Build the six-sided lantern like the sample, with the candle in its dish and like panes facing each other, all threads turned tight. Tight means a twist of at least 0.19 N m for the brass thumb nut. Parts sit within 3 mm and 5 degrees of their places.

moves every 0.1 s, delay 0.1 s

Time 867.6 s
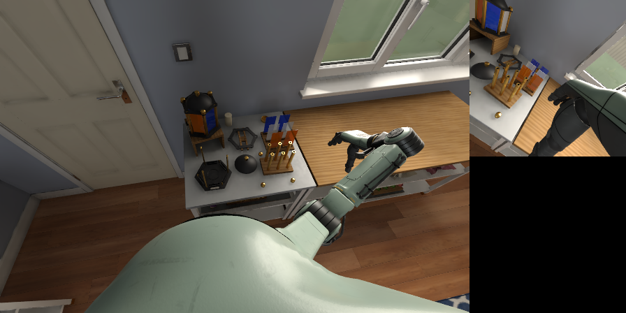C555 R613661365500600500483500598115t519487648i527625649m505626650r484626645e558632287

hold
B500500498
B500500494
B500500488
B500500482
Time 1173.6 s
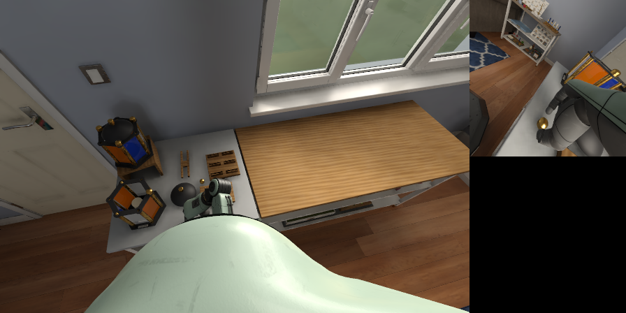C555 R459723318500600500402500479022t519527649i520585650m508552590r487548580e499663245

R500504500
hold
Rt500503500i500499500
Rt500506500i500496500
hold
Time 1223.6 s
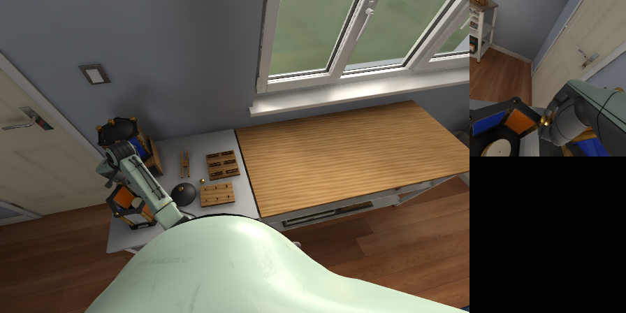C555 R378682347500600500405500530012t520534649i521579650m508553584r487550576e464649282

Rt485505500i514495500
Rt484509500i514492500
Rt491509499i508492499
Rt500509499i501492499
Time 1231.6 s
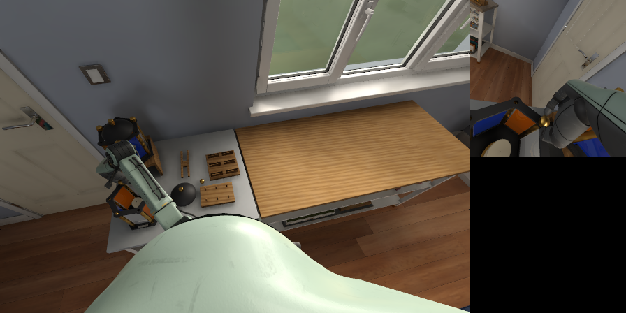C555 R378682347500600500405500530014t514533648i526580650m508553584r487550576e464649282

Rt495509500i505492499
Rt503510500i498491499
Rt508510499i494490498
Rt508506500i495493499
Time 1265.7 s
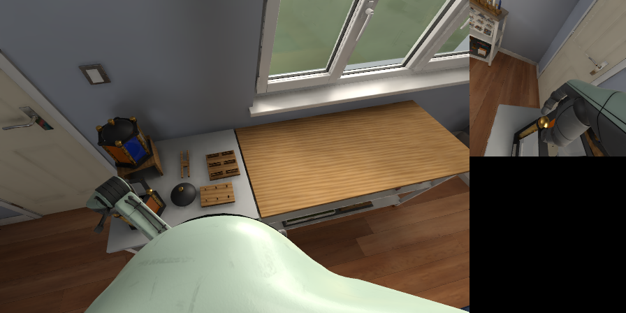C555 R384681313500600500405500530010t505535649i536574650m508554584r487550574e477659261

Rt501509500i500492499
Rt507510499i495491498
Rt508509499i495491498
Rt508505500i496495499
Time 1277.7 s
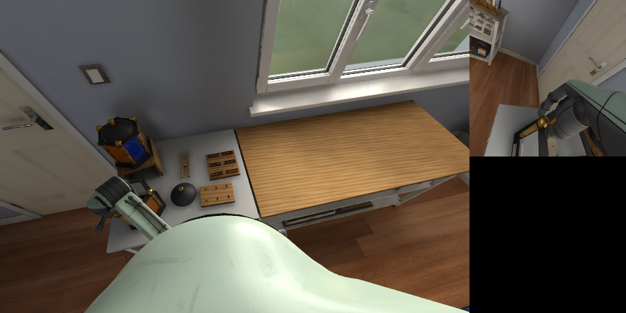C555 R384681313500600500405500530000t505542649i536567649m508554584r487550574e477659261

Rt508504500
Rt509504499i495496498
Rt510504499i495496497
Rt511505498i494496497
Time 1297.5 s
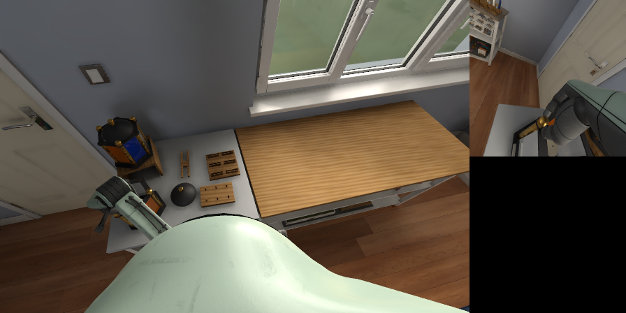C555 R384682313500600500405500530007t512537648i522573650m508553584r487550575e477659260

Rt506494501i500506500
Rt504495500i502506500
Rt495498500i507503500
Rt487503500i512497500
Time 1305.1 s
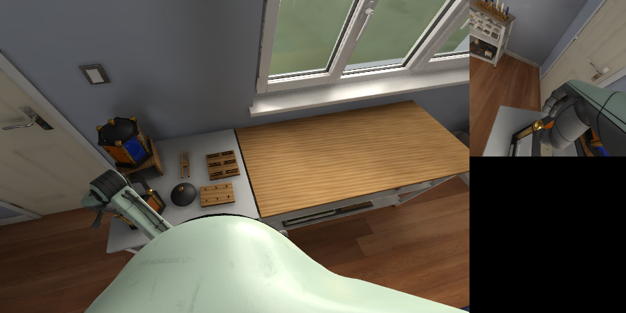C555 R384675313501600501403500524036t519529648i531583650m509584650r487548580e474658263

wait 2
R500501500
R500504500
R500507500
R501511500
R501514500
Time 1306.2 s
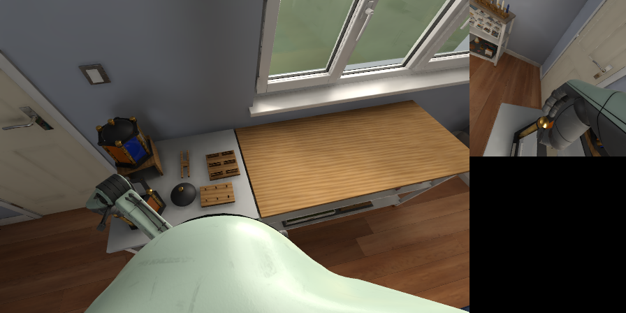C555 R384681313501600500403500524036t519529648i531583650m509584650r487548580e476659261

hold
Rt500502500i500497500m500497500
Rt500504500i500495500m500495500
Ri500495500
Rt500503500i500495500m500495500
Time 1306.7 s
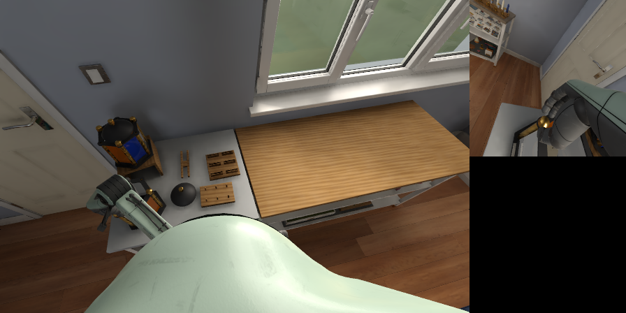C555 R384682313501600501403500524030t519531648i531580650m509581650r487548580e477659261

Rt500503500i500495500m500495500
Rt500503500i500495500m500495500
Rt500503500i500495500m500495500
Rt500498500i500495500m500495500
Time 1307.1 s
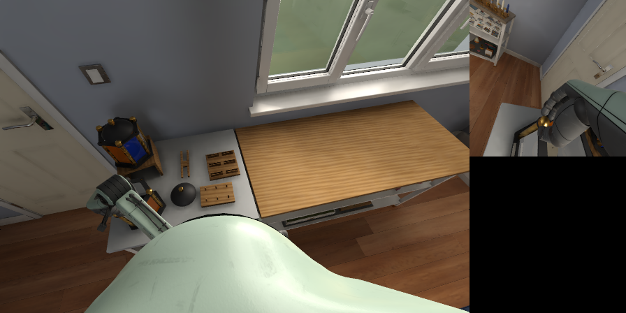C555 R384682313501600501403500524022t520534648i531574650m509575650r487548580e477659261

Rt500498500i500495500m500495500
Ri500500499m500495500
Rt500506499i499497499m499498499r500500499
Rt501516497i499493498m499495497r500500497
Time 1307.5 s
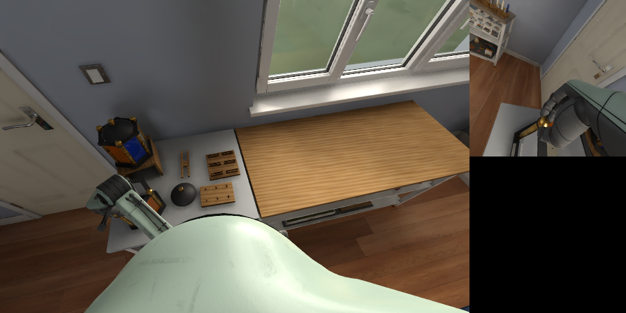C555 R384682313500600501403500524020t519532649i531571650m509570650r487548580e477659261

Rt502519495i498490497m499493496r500500496
hold
Rt502517495i498489496m500491496r500500496
hold
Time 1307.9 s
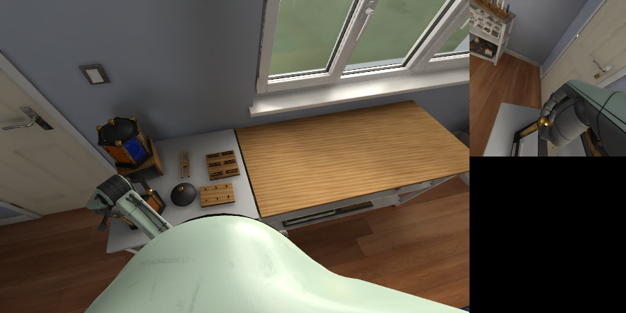C555 R384682313501600500403500524016t519535648i530571650m508570649r487548576e477659261

R500500500500503500500r500500497
R500500500500510500500m499492497r500501497
R500500500500515500500
R500500500500516500500i498490497r500501497
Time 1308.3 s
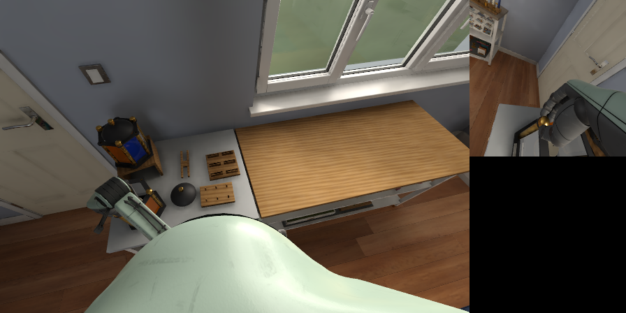C555 R384682313501600500407501536015t518535648i531570650m508570650r487549571e477659260

R500500500500517500500
R500500500500517500500t505518495i498490497m500491496r500501497
R500500501500516500500t506517496i498491497
R500500501501516500500t507520494i498490496m499490495r500501498
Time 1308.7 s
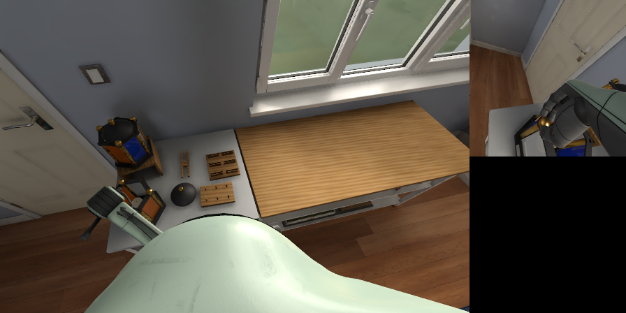C555 R384682313500600500417501556015t516535648i531569650m508570650r487550569e478659258

R501500501501516500500t508523494i497489496m499489495r500501499
R501500501500516500500t509525492i497488495m499488494
R501499501500517500500t510525492
R501499501500517499500
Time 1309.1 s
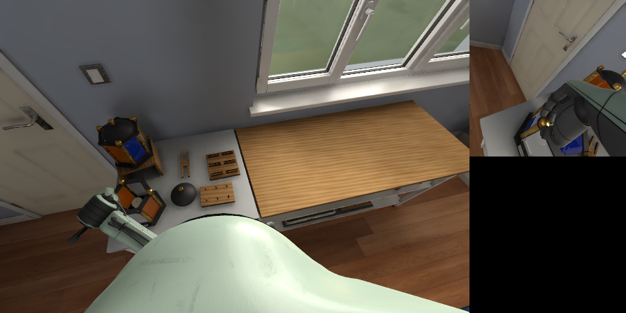C555 R384682313500600500433500574014t515536648i531568650m508570650r487551567e477660256

R500499500500513499500t511525492
hold
hold
hold
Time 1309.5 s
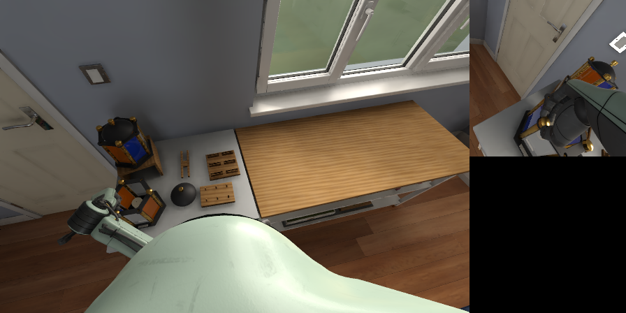C555 R384682313501600500445501583014t514536648i531568650m508570650r487551567e475659255

Rt513525492i497487495
hold
hold
Rt514525492
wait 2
Rt507513497i498493498m499494498
Rt499500500i500499500m500499500
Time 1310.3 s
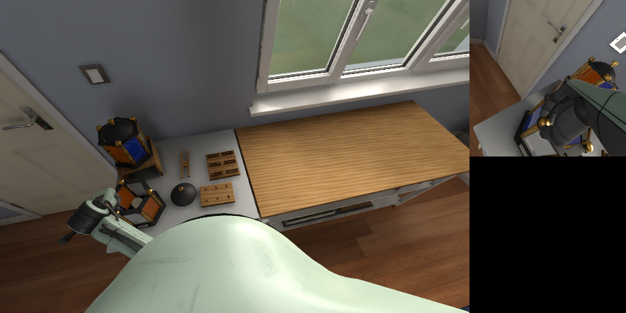C555 R384682313501600500444501583015t516535648i531569650m508570650r487551567e475659255

Rt499500500i500501500m500501500
R500499500500501500500t500499500
Ri500501499m500501499
Rt501500500
Rt501496500i500505500m500505500r500500501
R500500500t503492500i500513500m500512500r500498506
Rt504491500i499513500m500512500r500499506
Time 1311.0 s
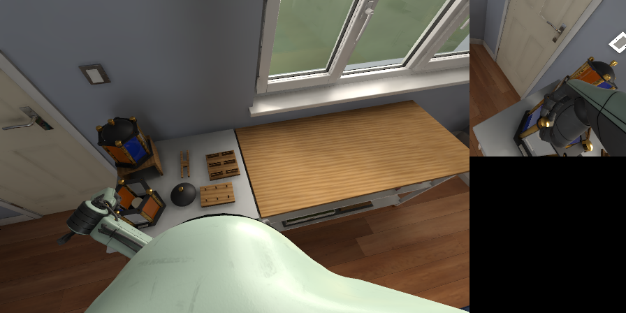C555 R384681313501600500445500584023t515531648i532573650m508575650r487551568e475659256

Rt503496500i499508500m500507500r500499506
Rt502501500r500499506
Rt501503500r500499506
Rt501503500r500499504
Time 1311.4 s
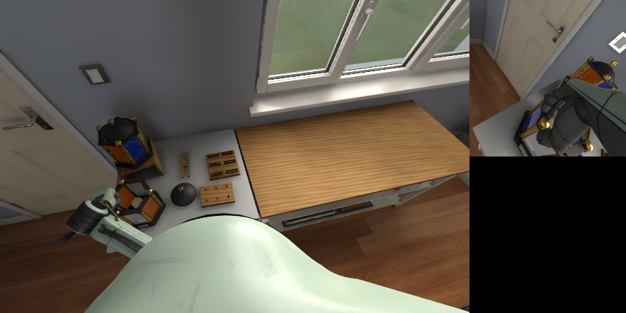C555 R384682313501600500445500584039t518526648i531584650m508584650r487549575e475659256

hold
Rr500500501
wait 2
R500500500500493500500
R500501500500487500500
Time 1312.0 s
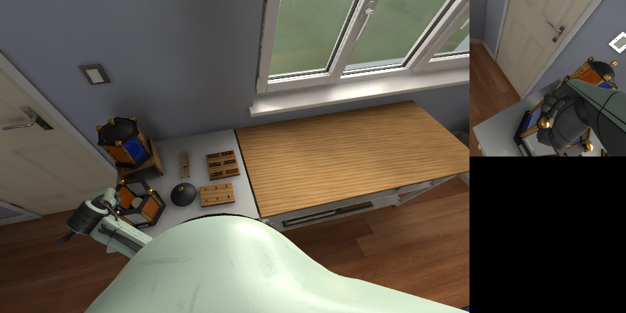C555 R384682313501600500445501584036t519529648i531584650m508584650r487549580e475659256

R501501500500485500500
R500500500500484500500
R500500500500484500500
R500500500500485501500
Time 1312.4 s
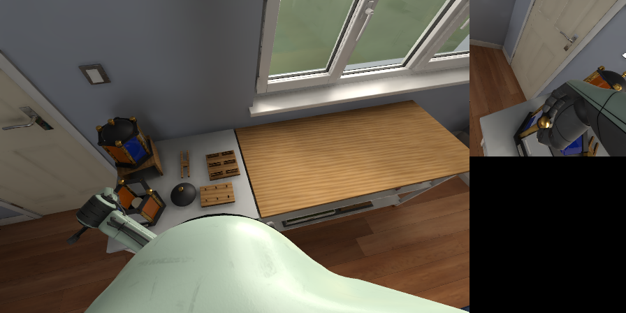C555 R384682313501600500426501567036t519529648i531584650m508584650r487549580e477659257

R500500500500485501500
R501500500500485500500
R500500500500485500500
R500500500499486500500
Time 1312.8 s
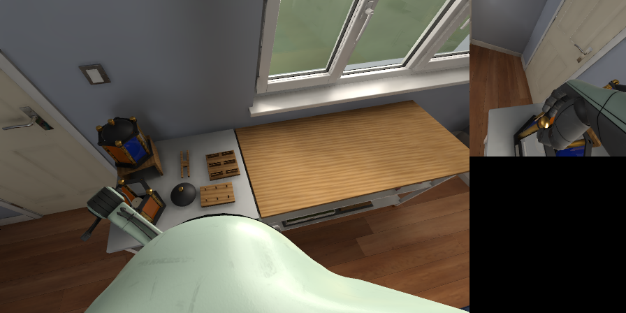C555 R384682313501600501414500550036t519529648i531584650m508584650r487549580e478659258

R500500500499491500500
hold
hold
Rt500501500i500499500m500499500
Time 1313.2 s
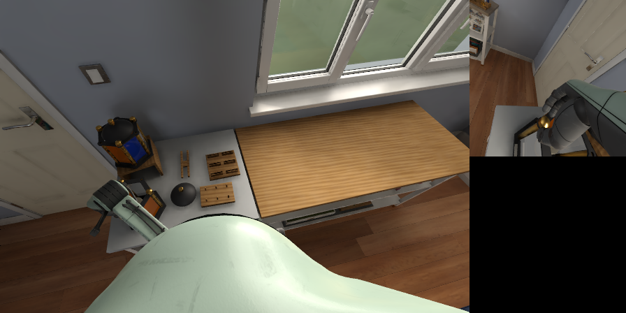C555 R384682312500600500407500538036t519529648i531584650m508584650r487549580e478659259

Rt500504500i500496500m500495500
hold
Rt500504500i500496500m500495500
Rt500504500i500496500m500495500
Ri500496500m500495500
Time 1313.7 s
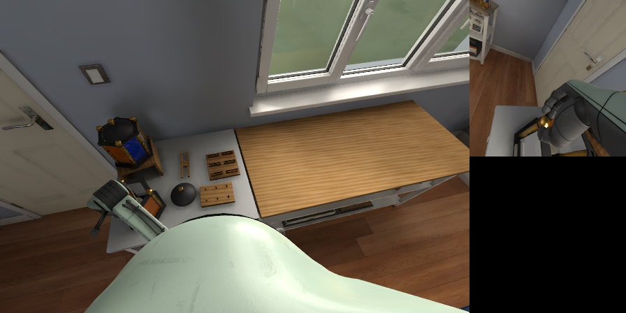C555 R384682313500600500408500538028t519532648i531580650m508579650r487549580e477659259

Rt500499500i500496500m500495500
Rt500498500i500496500m500495500
Ri500496500m500495500
Ri500496500m500495500
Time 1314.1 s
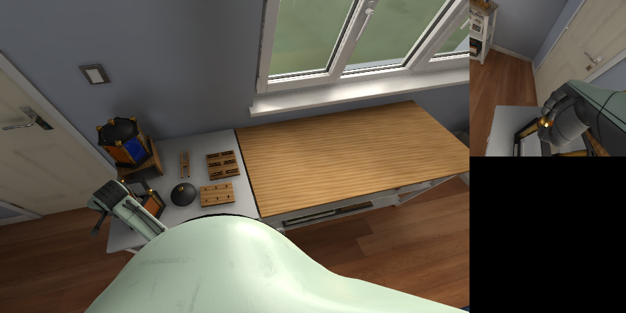C555 R384682313500600500408500538022t519532649i531575650m508573650r487549580e477659259

Ri500496500m500499500
Ri500496500m500501500
Ri500495500
Rt501509498i499497499m500495498r500500499
Rt501515497i499495498m499492497r500500496
Rt501517496i498493497m499491497
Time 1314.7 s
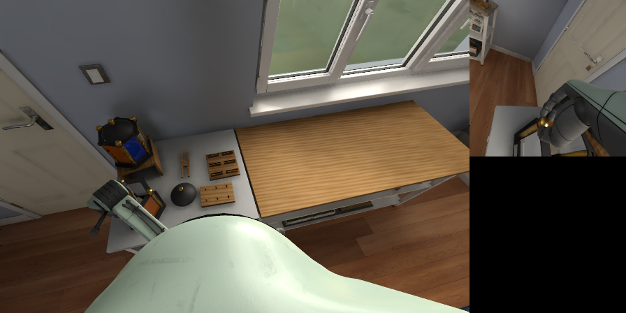C555 R384682313500600500408500538018t520533648i531570650m508570650r487549579e478659259

Rt502519495i498491496m499490496r500500496
Rt502519494r500500497
R500499500500501500500r500500497
R500499500500507500500r500500497
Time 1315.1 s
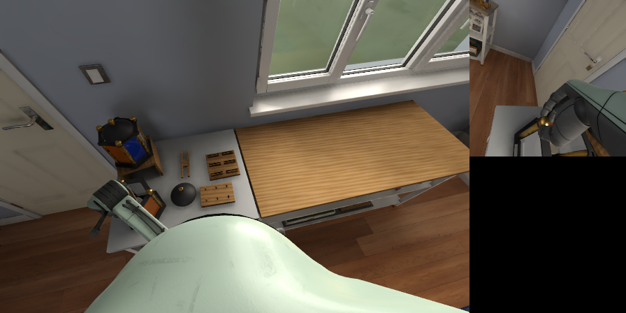C555 R384682312500600500408500538015t519535648i530570649m508569650r487549574e478659259

R500499500500513500500r500501497
R500499500500515500500
R500499501500515500500r500501497
R500499501501516500500t505521494i498490497m499488495r500501497
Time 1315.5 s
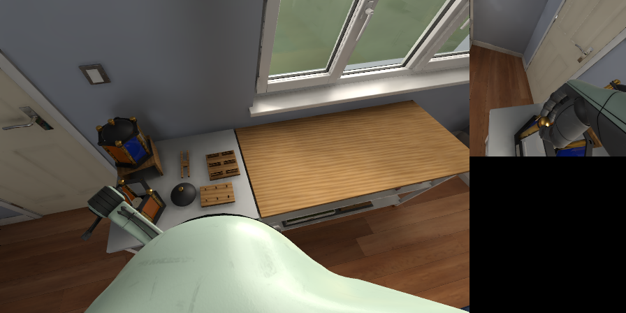C555 R384682313500600500416500555015t517535648i530569649m508570650r487550571e478659258

R501499501501516500500t506524493m499487494
R501499500500516500500t508527491i498488496m499486493r500501498
R500499501500516500500r500501499
R500500501500516500500
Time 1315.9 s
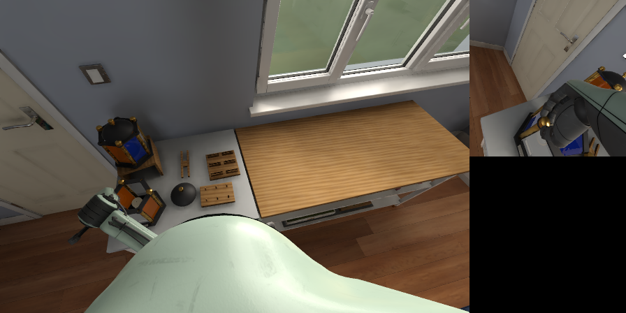C555 R384682313500600500432500573014t515536648i531568649m507569650r487551568e478660256

R501499501500515500500t510527491m500486493
R501499501500509499500
Rt512527491
hold
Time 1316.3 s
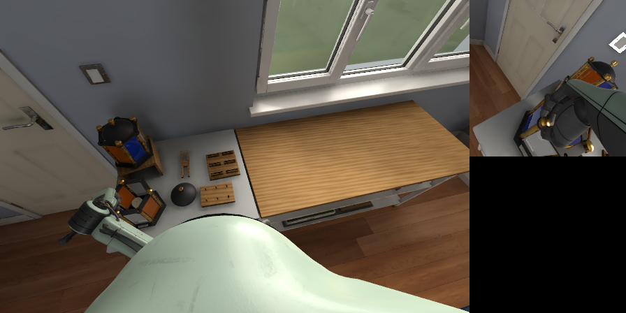C555 R384682313500600500445500583014t514536648i531568649m508569650r487551567e476659255

hold
Rt506514497i498494498m499492497
Rt499500500i500499500m499500500
Rt500499500i500501500m500501500
hold
Rt501500499i500501499m501501499
Rt500499500m500501500
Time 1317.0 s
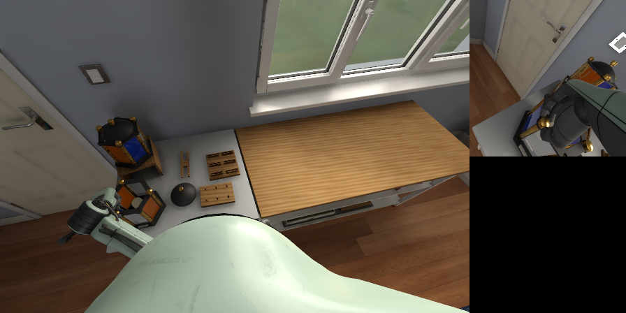C555 R384682313501600500445500583018t514533648i532570650m509571650r487551567e475659255

Rt501496500i500505500m500505500r500500501
Rt503492501i500512500m500512500r500498506
Rt504493501i499514501m500512500r500499506
Rt504497501i499509501m500508500r500499506
Rt503501500i499503500r500499506
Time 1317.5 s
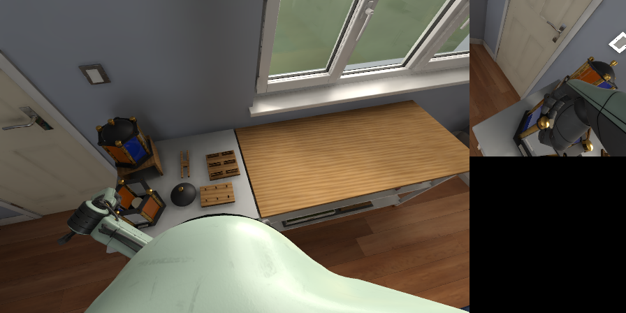C555 R384682313501600500445500583035t516527648i532581650m509581650r487550572e475659256

Rt502503500r500499506
Rt501502500r500499504
hold
hold
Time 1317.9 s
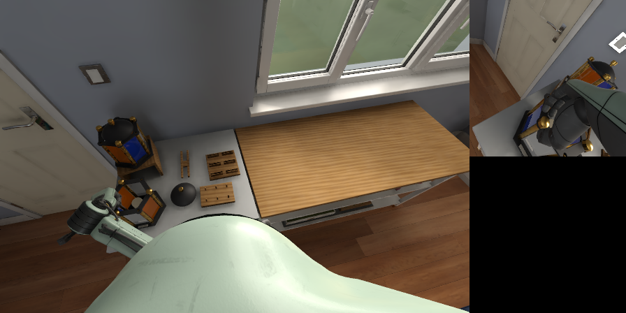C555 R384682313501600500445500583036t519528649i531584650m509584650r487549579e475659255

Rr500500501
hold
R500501500
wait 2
R500501500500494500500
R500501500500487500500
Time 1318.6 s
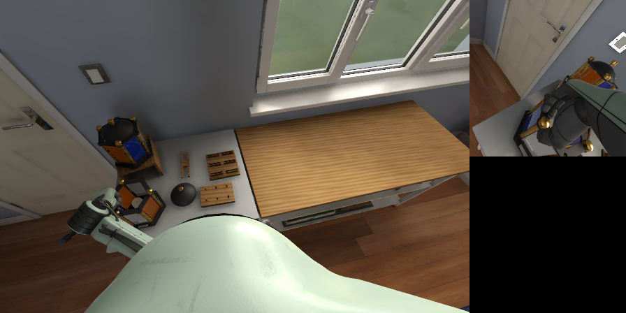C555 R384682313501600500444500583036t519528649i531584650m509584650r487549580e476659256

R500501500500484500500
R500501500500484500500i500500501
R500501499500485500500m499500500
R500501499499485500500
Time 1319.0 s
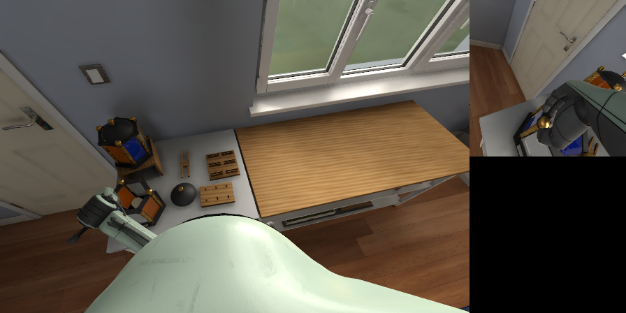C555 R384682313501600501428500569036t519528649i530584650m509584650r487549580e477659256

R500501499499484500500i501500500
R500501500500484500500
R500500500500485500500
R500500500499486500500m501501501
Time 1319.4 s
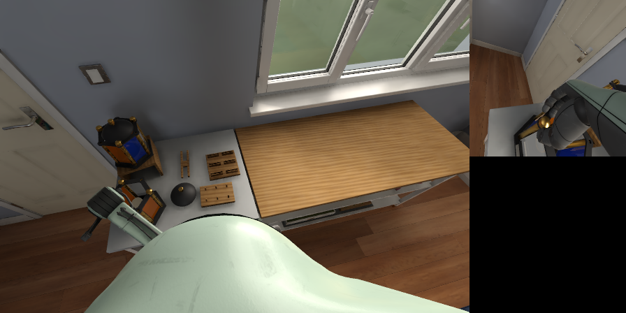C555 R384682312501600501412500548036t519528649i531584650m507583649r487549580e478659258

R500500500499491500500
hold
R500501500
Rt500502500i499497500m500499500
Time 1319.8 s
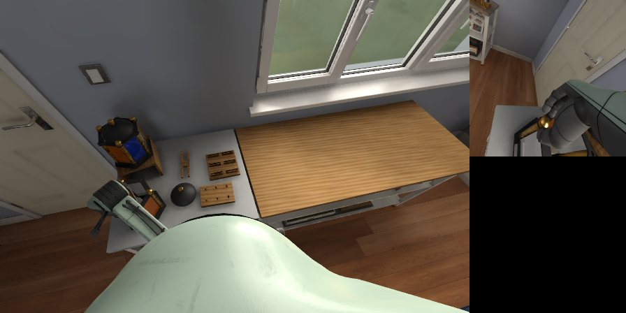C555 R384682312500600500407500538036t519528649i531584650m508583650r487549580e477659259

Rt500505500i499494500m500495500
Rt500505500i500494500
Rt500505500i500494500m500495500
Rt500505500i500494500m500495500
Rt500505500i500494500m500495500
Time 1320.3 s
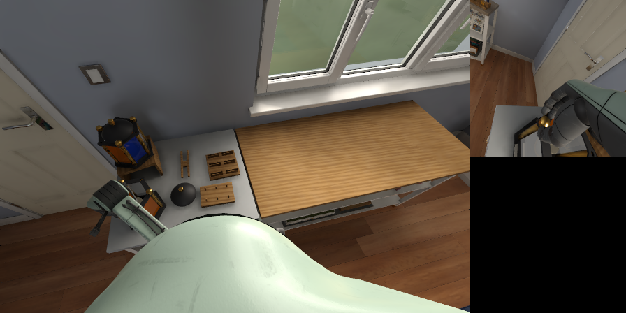C555 R384682312501600500407500538025t519533649i531576650m508578650r487549580e477659259

Rt500505500i500494500m500495500
Rt500500499i500494499m500495500
Ri500499499m500495500
Rt501509498i499496499m500498499r500500499
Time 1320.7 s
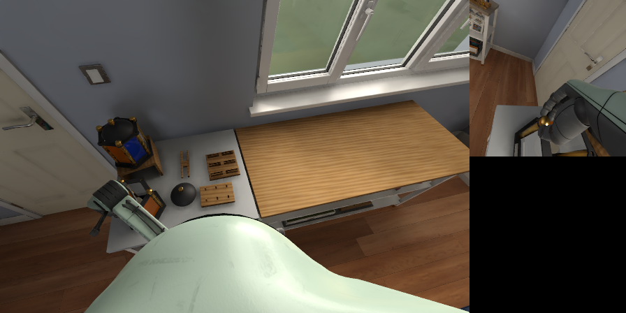C555 R384682312501600500407501538019t519534649i531572651m508573650r487549580e477659260

Rt502522495i498492497m499495497r500500497
Rt503532490i498487495m499491495r500500496
Rt504532488i498485494m499488494
Rt504530489i497484494r500500497
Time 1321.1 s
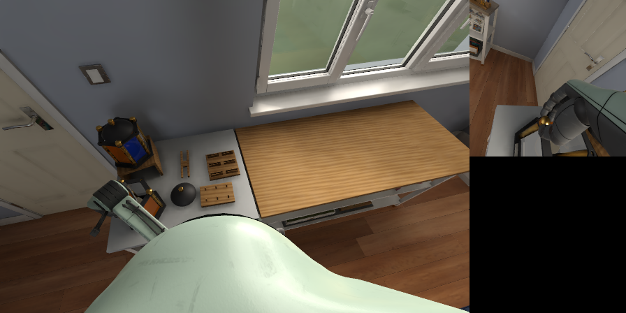C555 R384682312501600500407501538015t519537649i531571650m508572649r487549577e477659260

R499500501500501500500r500500497
R499500501500507501500r500500497
R499500501501513501500r500500497
R499500502501515500500r500501497
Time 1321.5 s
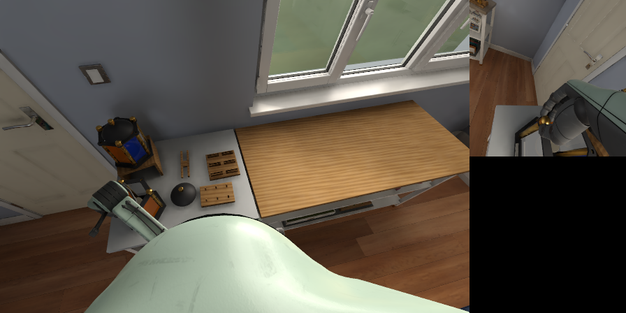C555 R384682312501600500409501542014t518537649i531570650m508571649r487549574e478659259

R499500502500516500500
R499500502500516500500i497486495r500501497
R500500502500517500500
R500500502500517500500t510530489r500501497
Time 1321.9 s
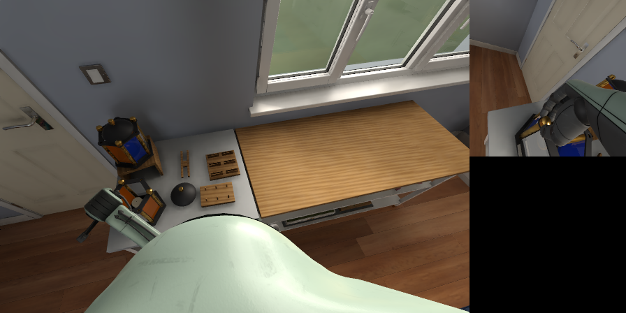C555 R384682312501600500421501561014t514537648i531569650m508572649r487550570e478660257

R500500503501516500500
R501500503501516500500t514530490m499486494r500502499
R501500503500516500500
R501500504500511500500t516530490
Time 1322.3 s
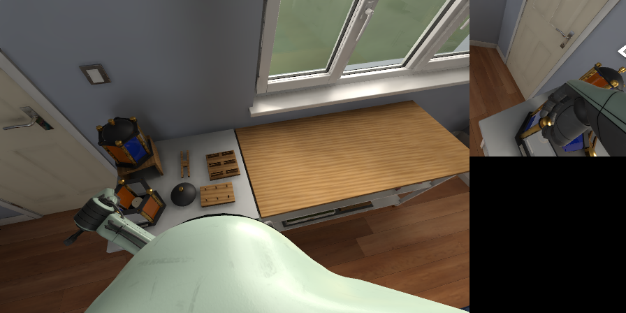C555 R384682312500600500440500580013t511538648i531567649m508573649r487551567e476659256

hold
Rt517531489i497491496
hold
R500500501500500500500
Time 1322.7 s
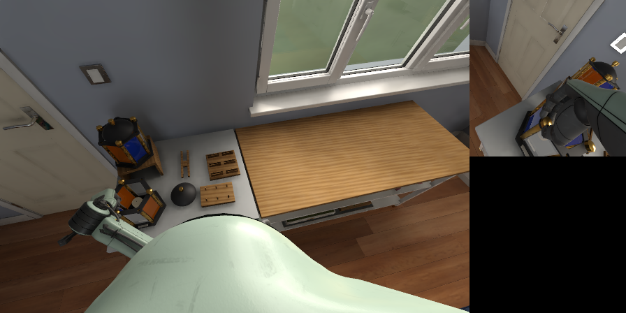C555 R384682312500600500444500583013t512537648i531566649m507573649r487552568e476659256

Rt518531489i497490496
hold
hold
Rt503528489m500484493
